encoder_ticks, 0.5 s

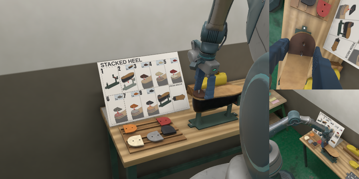R joints 50 55 79 11 36 52, 503 -515 965, 19 -6 -98, 92 -33 20, 63. Torso joints 314. Camera 25 214 1345, 71 -57 -41, -63 -77 -4
2614,2670,2951,2169,2460,2642,63,314

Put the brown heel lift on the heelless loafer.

2613,2668,2956,2168,2452,2641,79,314
